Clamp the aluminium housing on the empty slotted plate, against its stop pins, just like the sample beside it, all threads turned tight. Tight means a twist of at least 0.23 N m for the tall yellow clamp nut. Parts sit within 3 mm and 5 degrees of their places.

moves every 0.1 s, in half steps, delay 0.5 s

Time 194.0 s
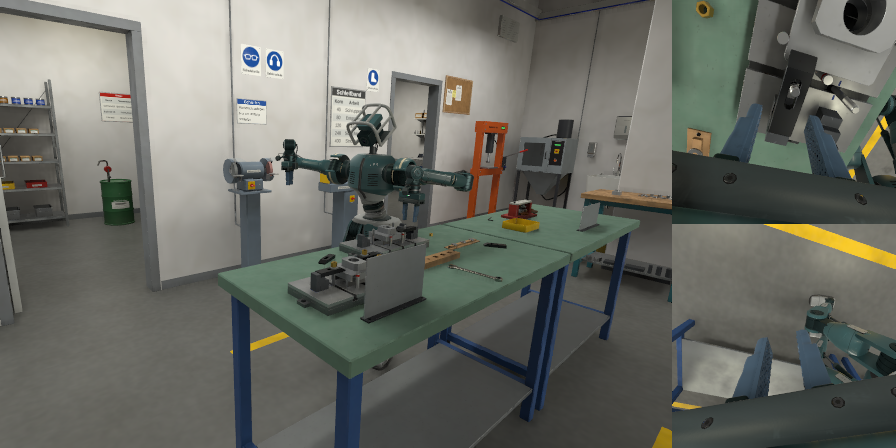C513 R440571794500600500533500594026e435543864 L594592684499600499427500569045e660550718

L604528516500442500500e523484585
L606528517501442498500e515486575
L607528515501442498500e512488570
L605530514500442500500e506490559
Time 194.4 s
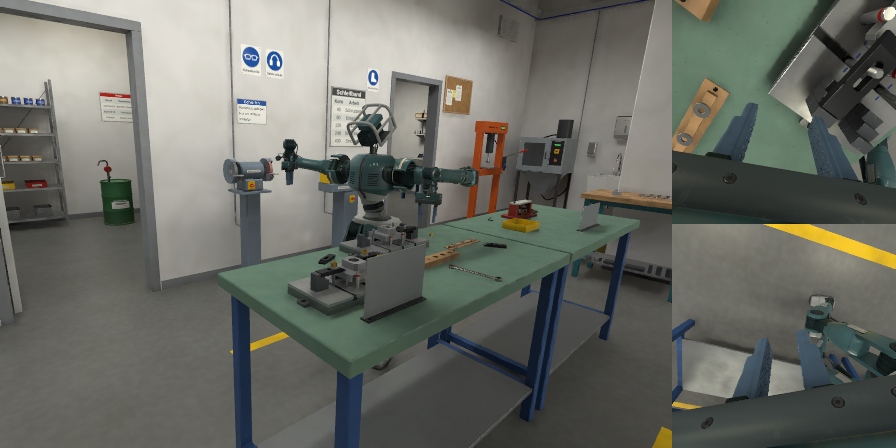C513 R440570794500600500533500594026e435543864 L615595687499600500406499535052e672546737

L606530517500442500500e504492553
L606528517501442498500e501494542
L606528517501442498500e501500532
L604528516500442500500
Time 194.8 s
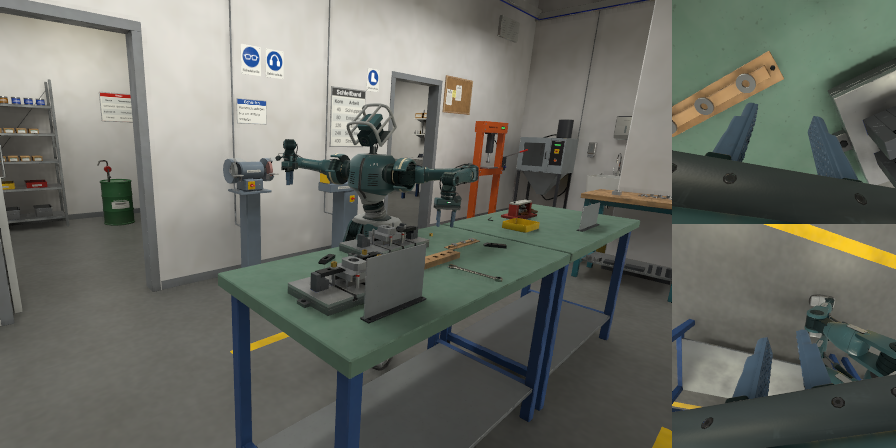C513 R440571794500600500533500594026e435543864 L637601690499600500400499493052e677543754

L605528514500442500500
L607528515501442498500
L603528515501444498500
L598528514498446499500e502516497
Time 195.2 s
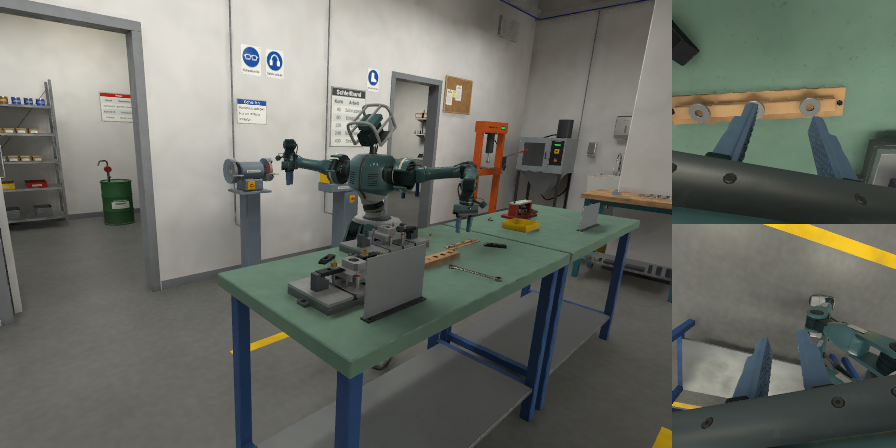C513 R440570794500600500533500594026e435543864 L660607693500600500412500452052e678541765

L581522512498456499500
L557514509500470500500
L528508504501484498500
hold
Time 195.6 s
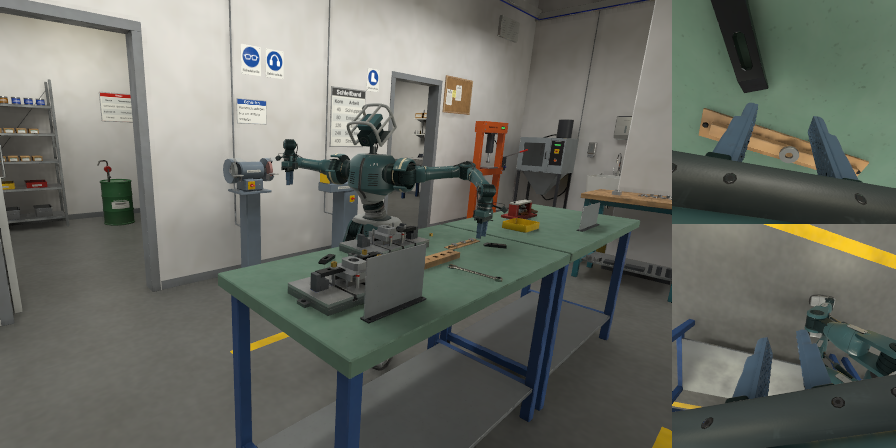C513 R440570794500600500533500594026e435543864 L680613696500600500436500423052e678541769

hold
hold
L492518497498498499500
L486534496498498499460
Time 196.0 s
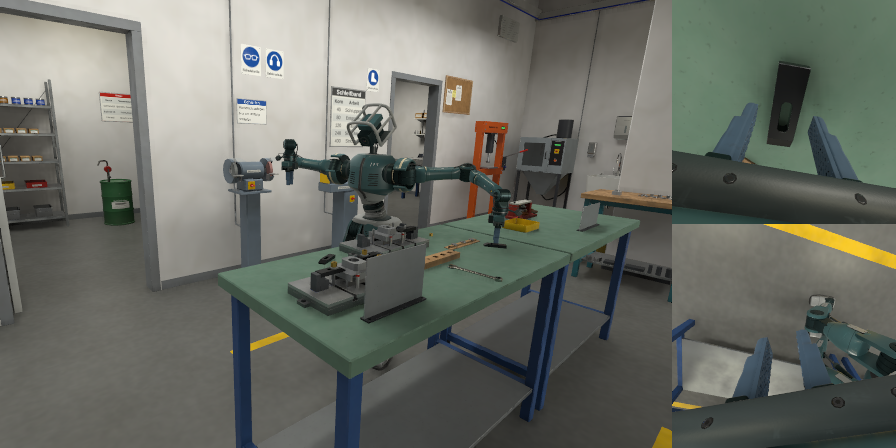C513 R440570794500600500533500594026e435543864 L700618699500600500469500405052e679543768

L489526495498500499460
L497508498501500498460
L500500500500500500460
L500500500500500500500
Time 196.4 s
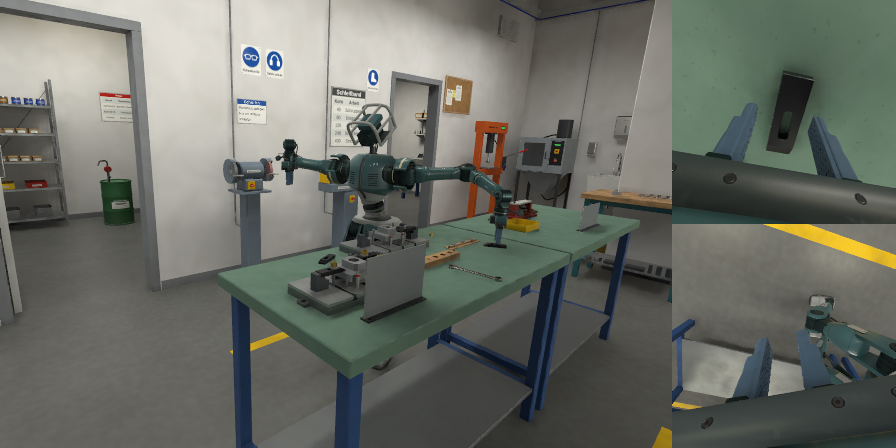C513 R440570794500600500533500594026e435543864 L701618699501600500472501404052e679543768

hold
hold
hold
L500474500
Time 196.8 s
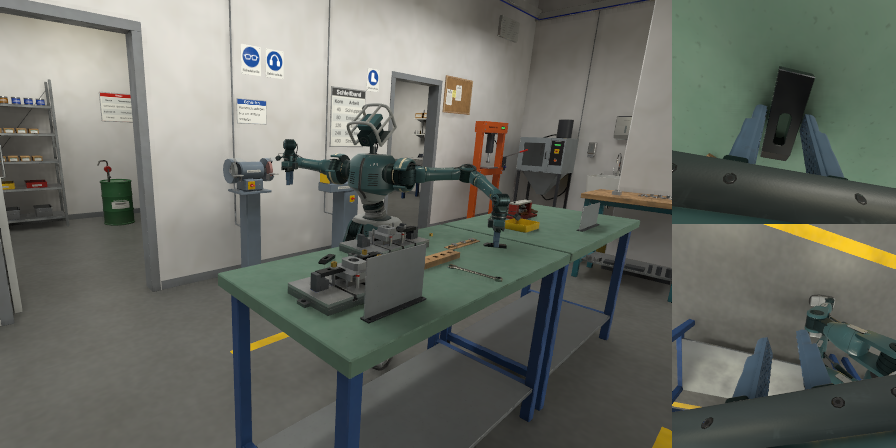C513 R440570794500600500533500594026e435543864 L699623699502600500473500404031e679544767

L500442500e498488518
L499406502500502500500e497482522
L492386502500510500500
L476390501500530500500
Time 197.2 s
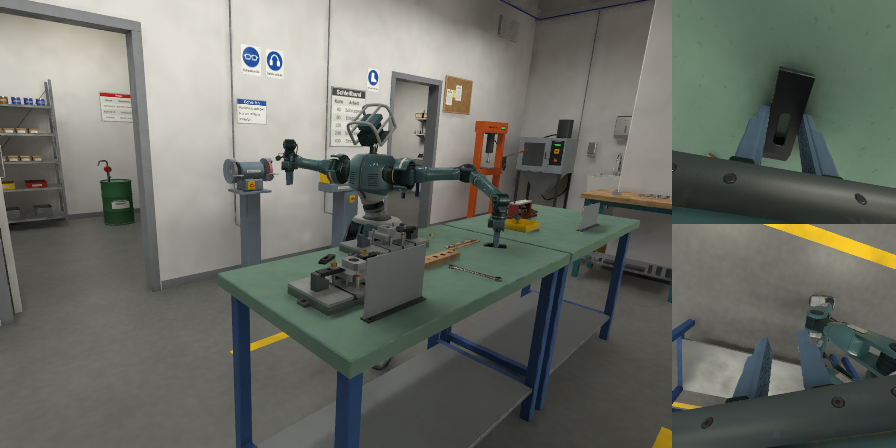C513 R440570794500600500533500594026e435543864 L699623699502600500473500404029e679544767

L457410500500552500500
L442446500501572498500e497490515
L435476498501584498500e500502507
L430494497502588501500e501508506
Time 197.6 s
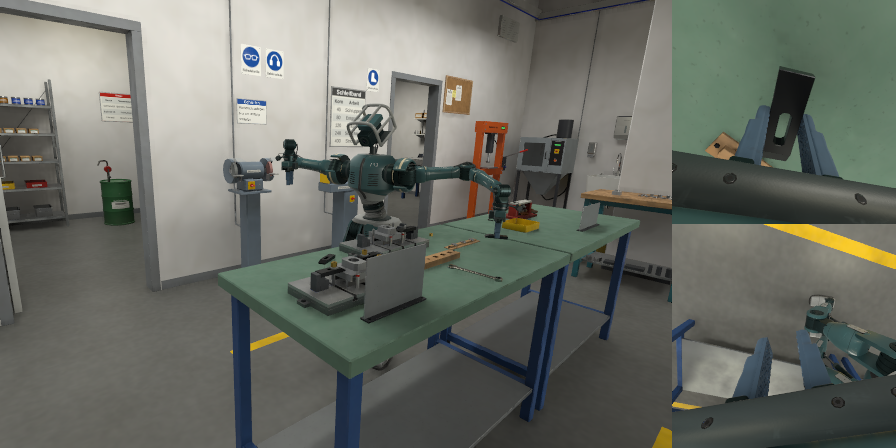C513 R440570794500600500533500594026e435543864 L699609699502600500471500404029e678542769

L427498498502588501500e501504503
L427500498500590500500e501508498
L428498496500590500500
L428498496502590501500
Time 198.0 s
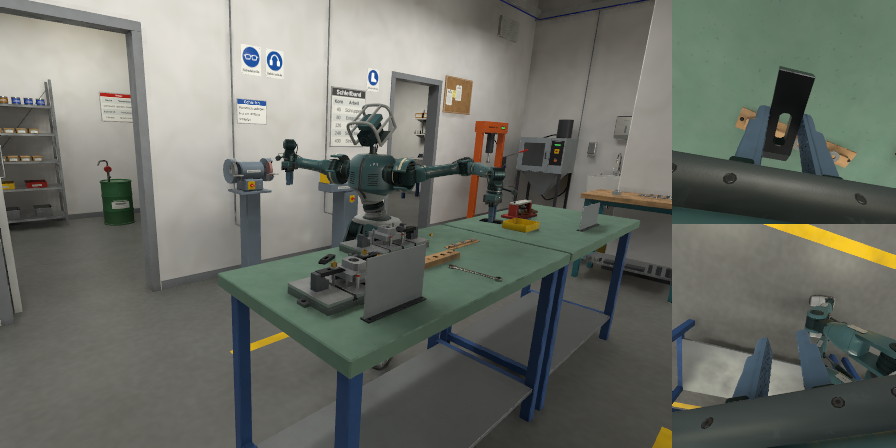C513 R440571794500600500533500594026e435543864 L689593699502600500435501424029e678536773

L427498498502590501500
L429498499500590500500e502508487
L430498497500590500500e503516481
L428498496501590498500e503514473
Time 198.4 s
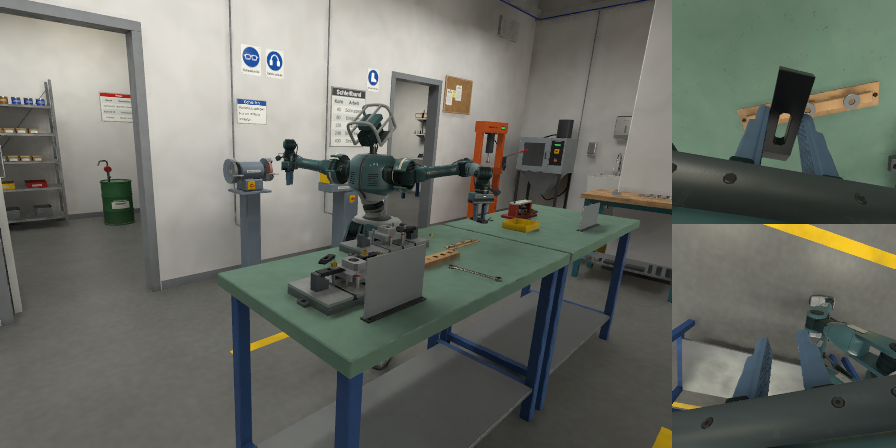C513 R440571794500600500533500594026e435543864 L674593698502600500402502480029e678538774

L428498496501590498500e503510471
L429498499502590501500
L429498499502590501500
L427500498502588501500
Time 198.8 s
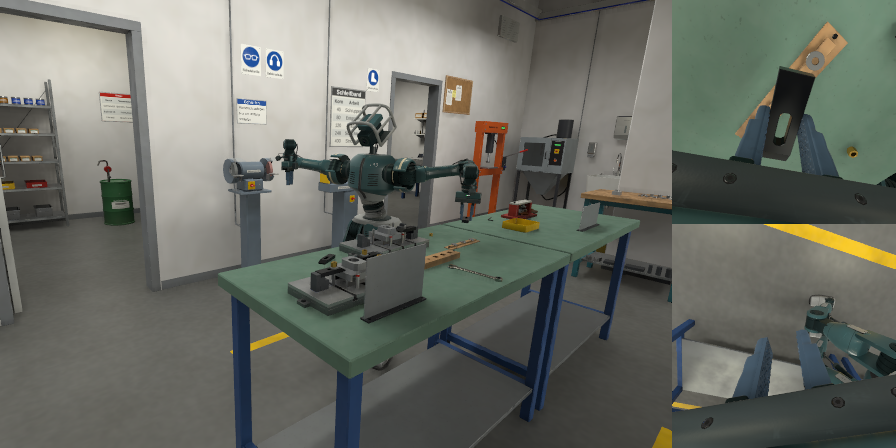C513 R440571794500600500533500594026e435543864 L659593698501600500411501545029e678539771

L428498496500588500500e496510455
L430498497500590500500e494514451
L430498497500590500500e492514447
L427498498502590501500e487512439
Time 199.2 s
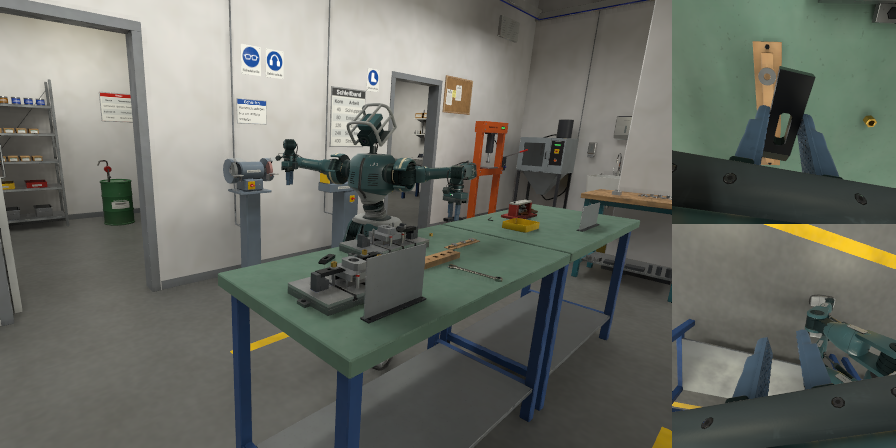C513 R440570794500600500533500594026e435543864 L644593698501600500458501591029e678541765

L427498498502590501500e486512438
L427498498500590500500
L430498497500588500500
L428498496500590500500
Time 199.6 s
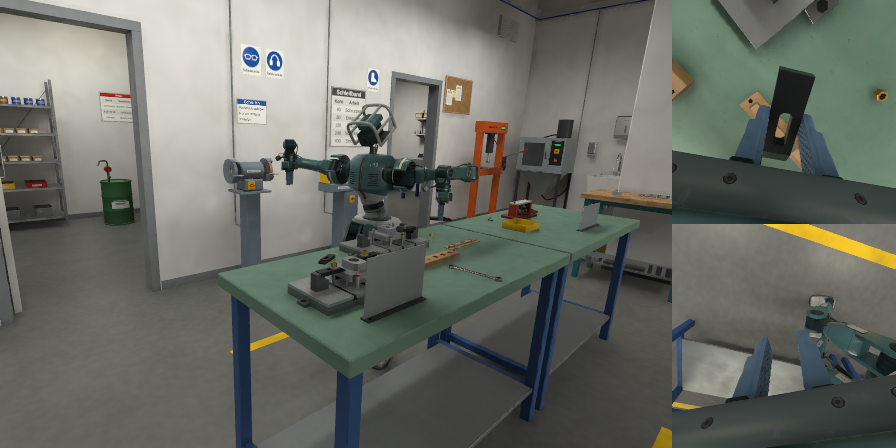C513 R440571794500600500533500594026e435543864 L630593697501600500514500599029e677543755

L428498496500590500500
L427500498500590500500
L429498499500588500500
L429498499500590500500
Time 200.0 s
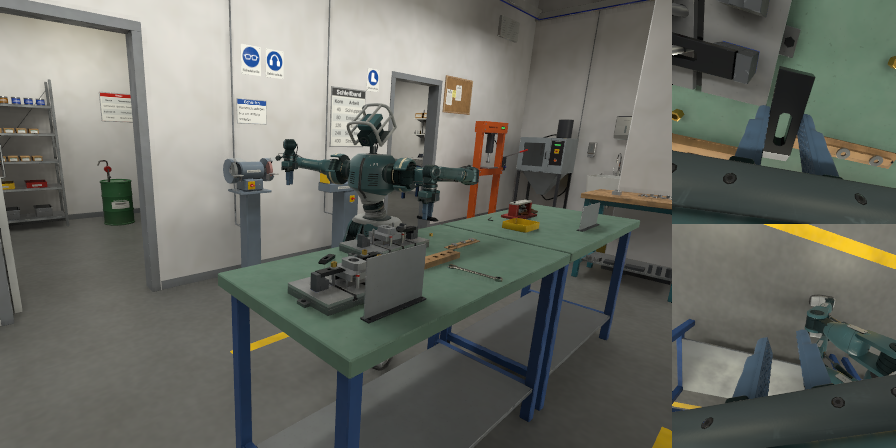C513 R440570794500600500533500594026e435543864 L613593697501600500578499563029e674545742

L428498496500590500500
L433498497500584500500
L437498497502578501500
L455504499502558501500
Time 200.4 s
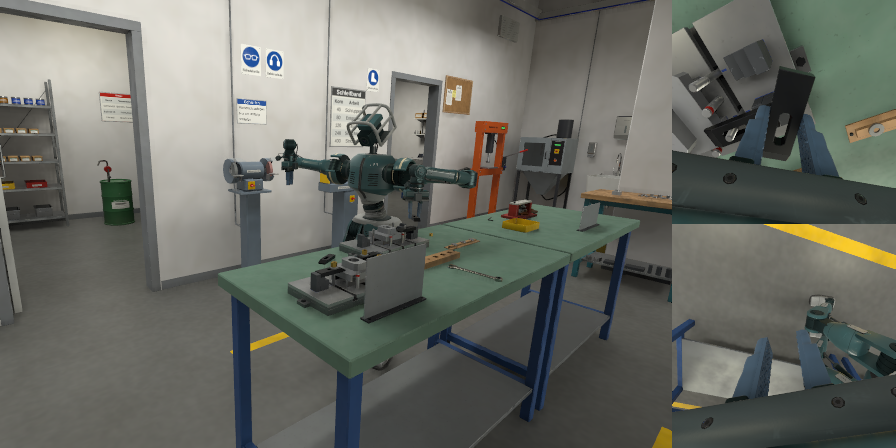C513 R440570794500600500533500594026e435543864 L600593697501600500599499510029e667547728

L474510500500534500500e482500481
L488510500499516502500
L496502499
L500498500500500500500
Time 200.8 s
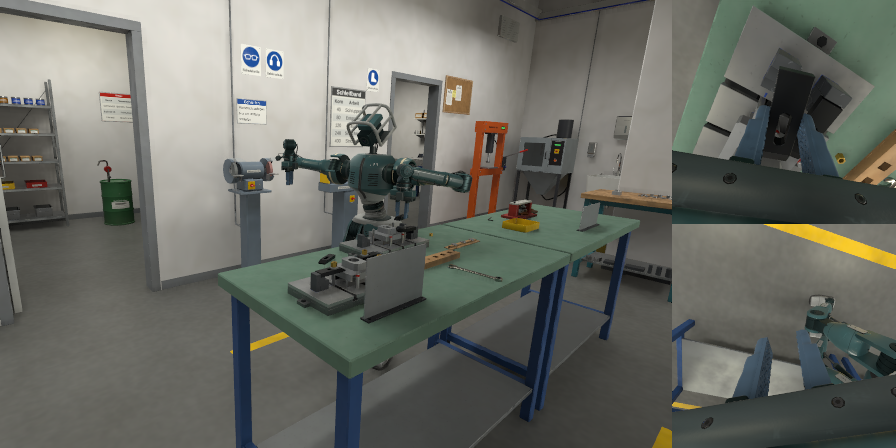C513 R440570794500600500533500594026e435543864 L583593696500600500582500442029e656551714

hold
L500498500
hold
L499504502501500498500
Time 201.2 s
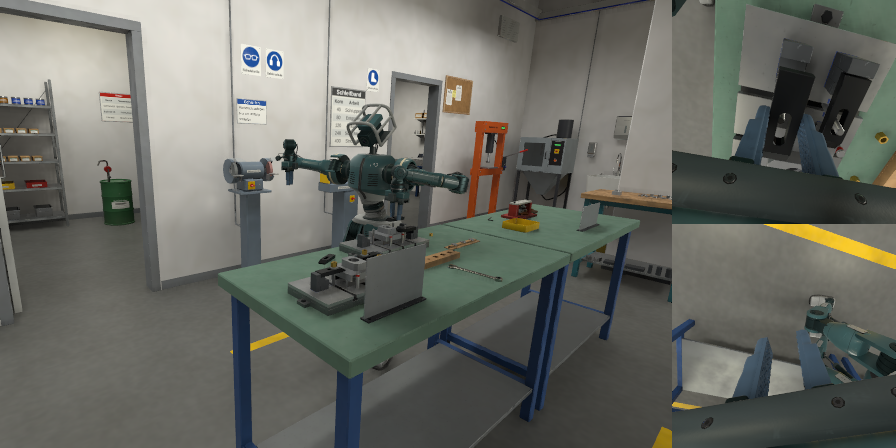C513 R440571794500600500533500594026e435543864 L578595696500600500566501425029e651552709

L501508503502500497500
L501510503502500497500
L499510502
L500510500
L500510500
L500510500
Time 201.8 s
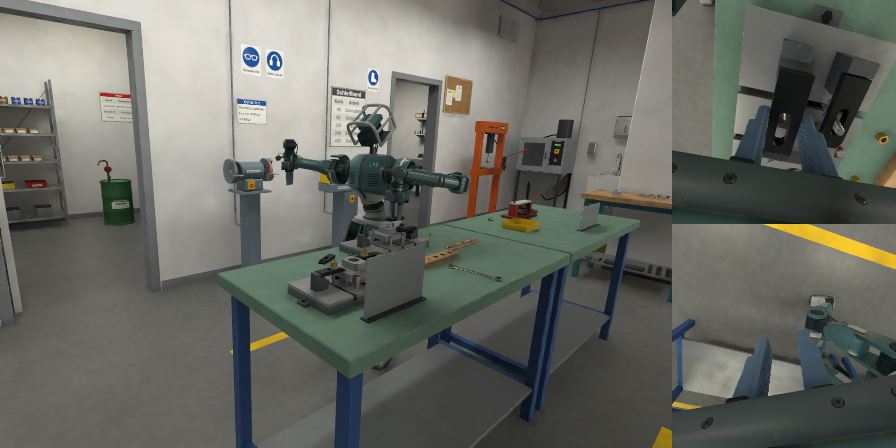C513 R440570794500600500533500594026e435543864 L578595696500600501566500425029e650552709

L500510500
L500510500
L500510500
L502508501
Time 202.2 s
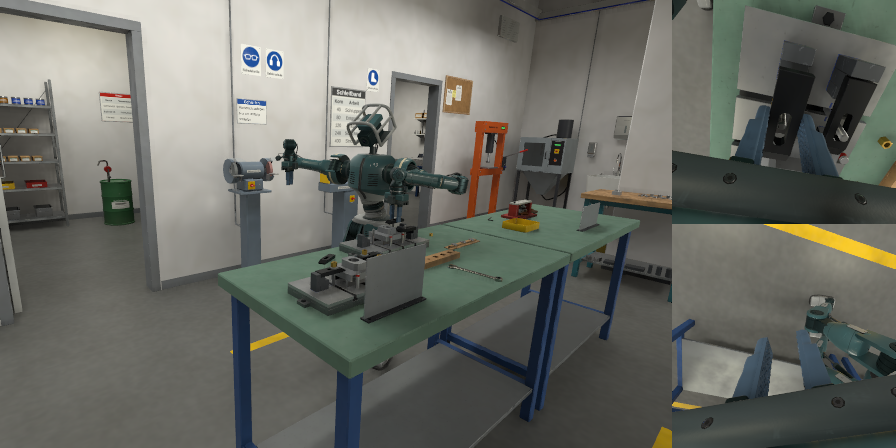C513 R440570794500600500533500594026e435543864 L578598696502600502566500425029e650553709

L502508501
L502510501
L501510503
L501510503
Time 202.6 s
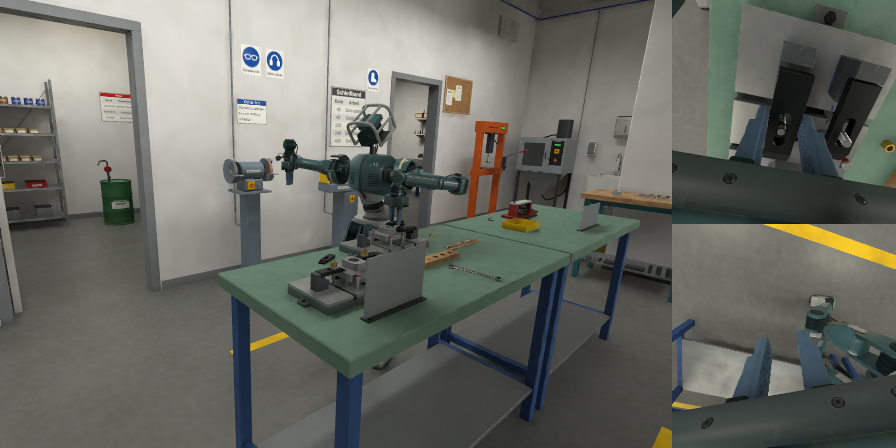C513 R440570794500600500533500594026e435543864 L578600696502600502566500425029e650553709

L500508500
hold
hold
L500498500500500500500
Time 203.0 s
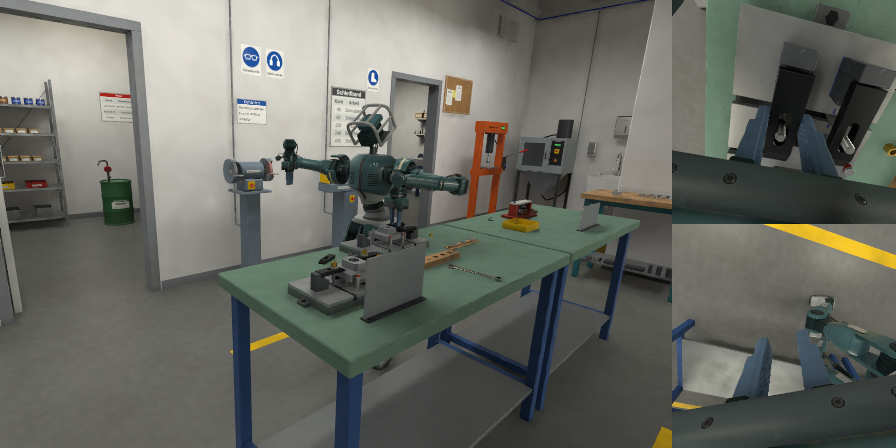C513 R440570794500600500533500594026e435543864 L578603697502600502566500425029e651554709

hold
hold
hold
hold
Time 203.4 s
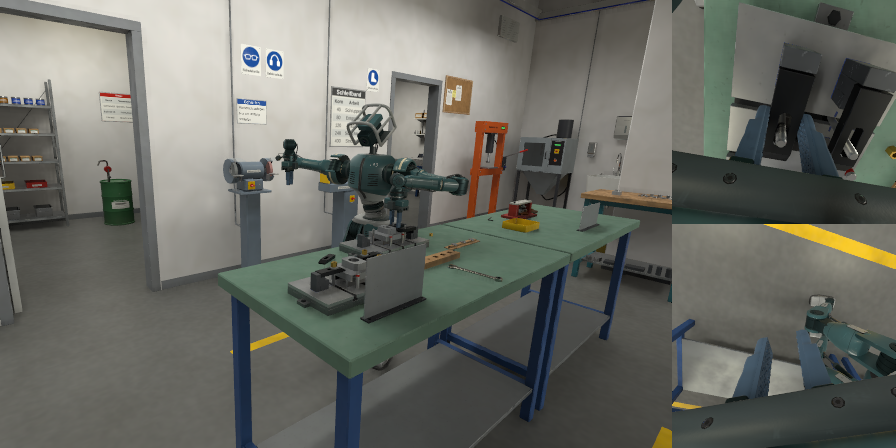C513 R440570794500600500533500594026e435543864 L578604697502600501566500425029e651554709

L500502500500500500515
L500504500
L500504500501498498500
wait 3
L502476501
L500452500
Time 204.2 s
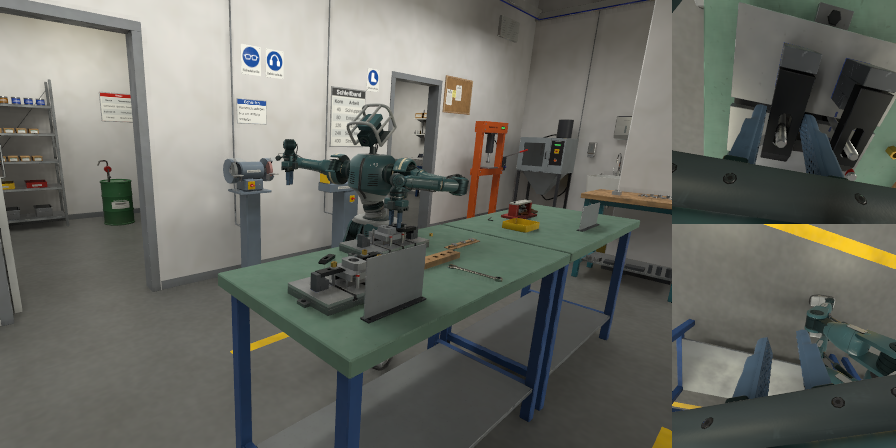C513 R440570794500600500533500594026e435543864 L578604697502600501566500425040e651554709

L499432494
L495428485499502502500
L490450472498502503500
L488478463498500503500
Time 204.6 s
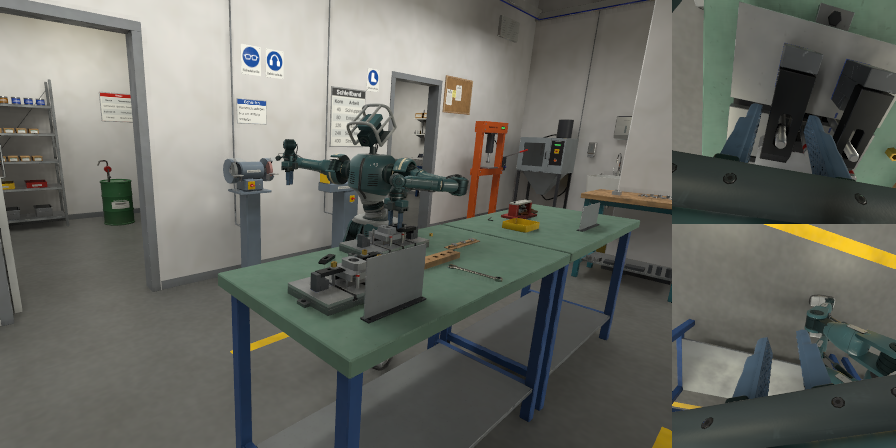C513 R440570794500600500533500594026e435543864 L578605697502600502567500425044e651554709

L492494473
hold
hold
hold
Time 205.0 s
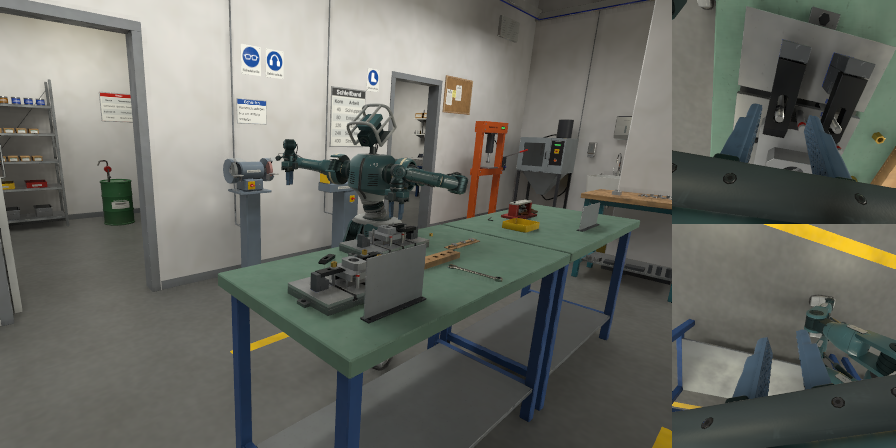C513 R440570794500600500533500594026e435543864 L578592695502600501566500425044e649552708

B496501500
B484504500
B469508500
L504498505499500502500 B460511500
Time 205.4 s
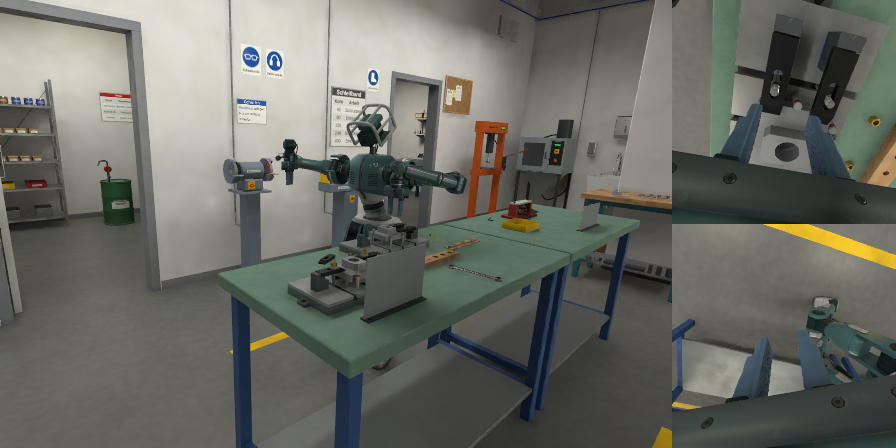C513 R440570794500600500533500594026e435543864 L576589690500600500566500425044e647552706

B462510500
B474507500
hold
hold
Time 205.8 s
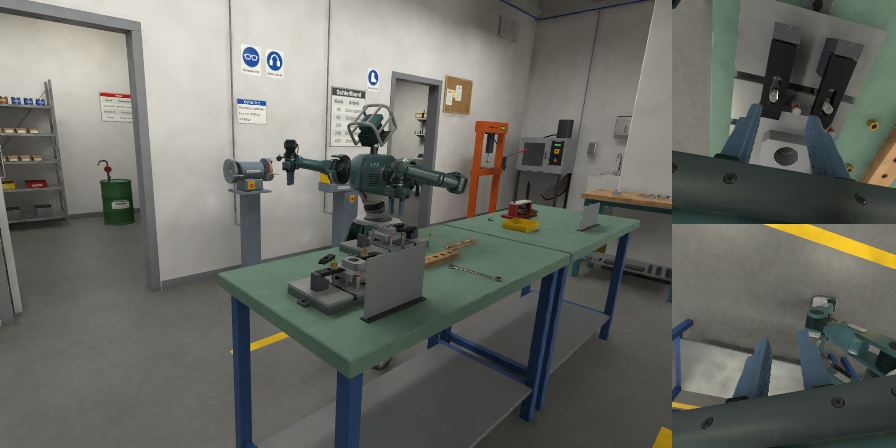C513 R443571796501600500533500594026e437543865 L578589693501600500566500425044e649552708

hold
hold
hold
hold
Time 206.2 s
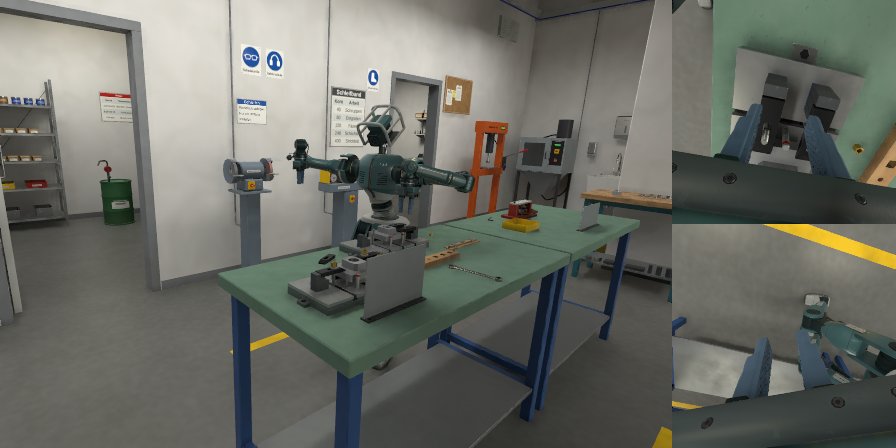C513 R455570807500600499533500594026e448543876 L590589703499600500566500425044e661552718

hold
L515504503500484500500
L533510505500466500500
L552518508500448500500
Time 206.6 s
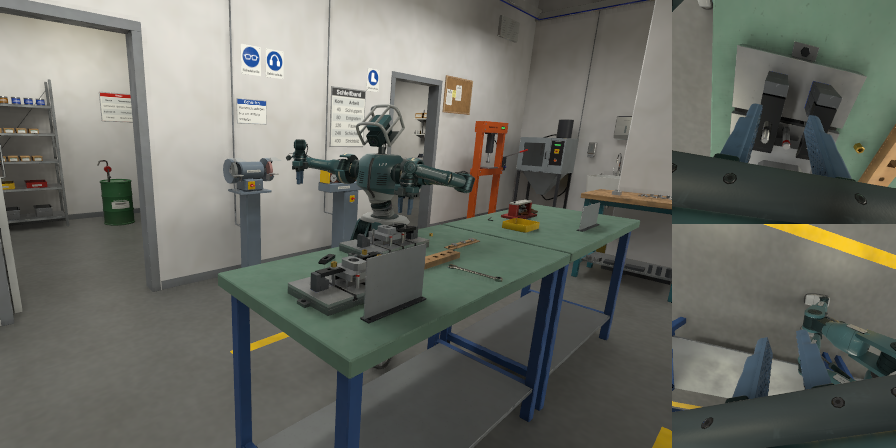C513 R454570806500600500533500594026e448543876 L589589702500600500566500425044e660552718

L564522511500432500500
L572526514502424501500
L575526513502422501500
L576526512500422500500
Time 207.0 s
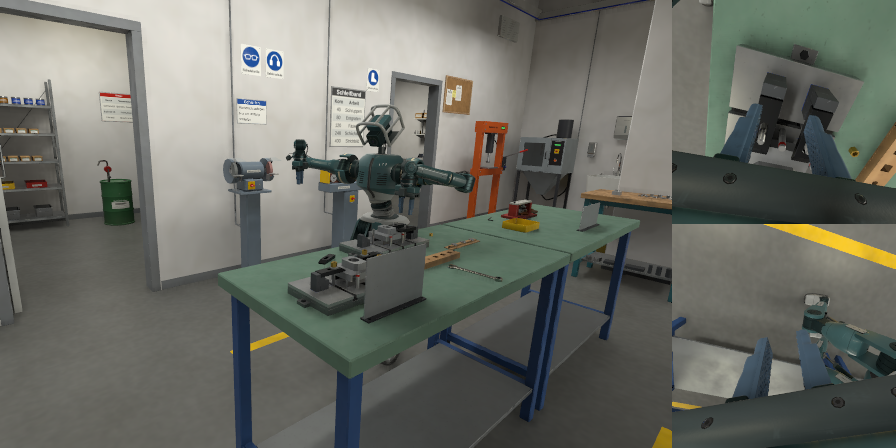C513 R454571806500600500533500594026e448543876 L591590703500600500572500431044e661551719

L575524513500422500500
L575524513500422500500
L575524513501422498500e535484574
L574526511501422498500e527486568
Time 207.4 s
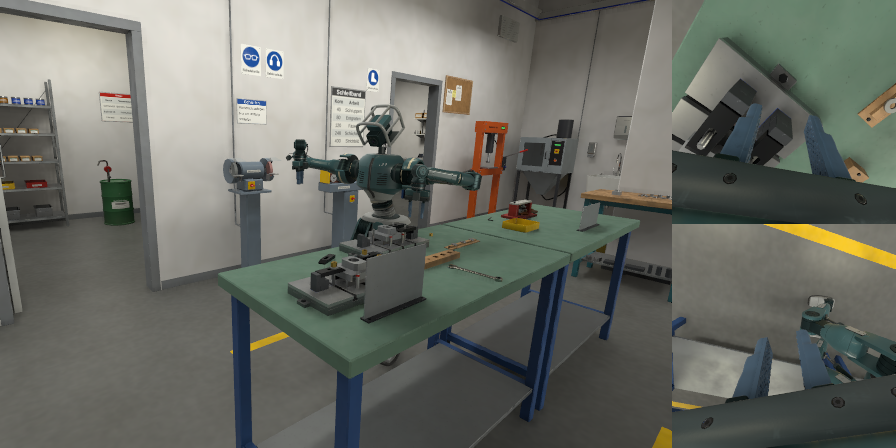C513 R454570806500600500533500594026e448543876 L605595705500600500596500473044e673550730

L574526511500422500500e523486570
L575526513500422500500
L575524513500422500500
L573524512500422500500
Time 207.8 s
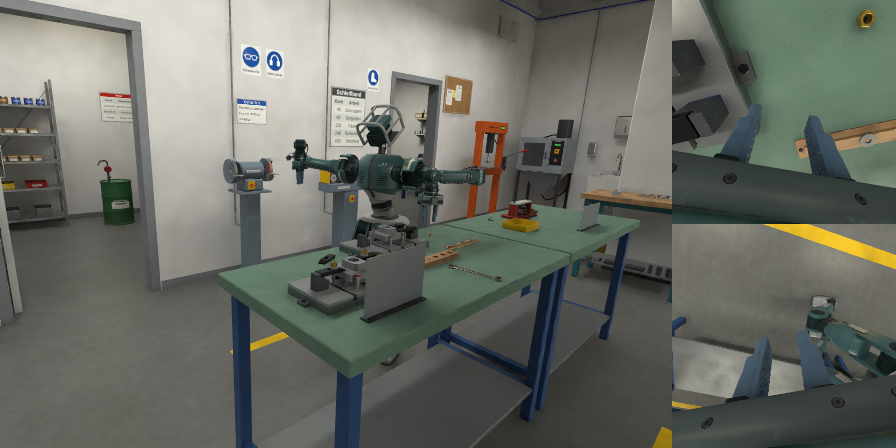C513 R454570806500600500533500594026e448543876 L621600707500600500595500530044e684546746

L574526511500422500500
L576526512500422500500e503490550
L575524513500422500500e503494550
L573524512500422500500e502496544
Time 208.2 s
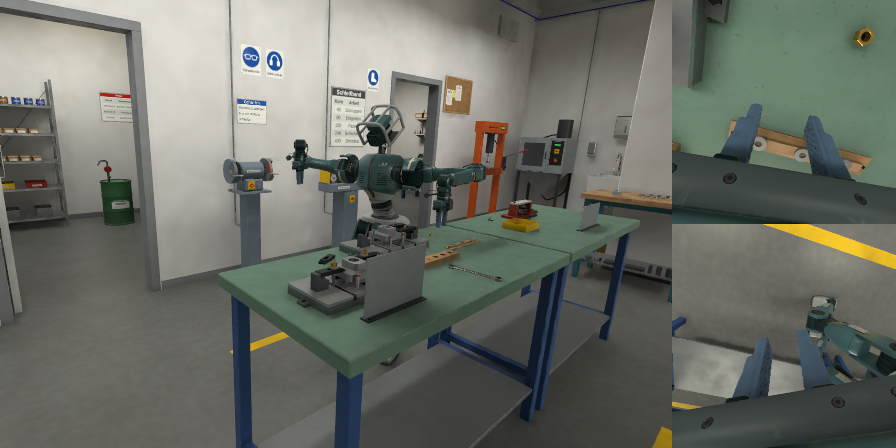C513 R454571806500600500533500594026e448543876 L637605710500600500563500578044e689542761

L573524512500422500500
L572524511500424500500
L569522512500428500500
L556518510500442500500e500504519
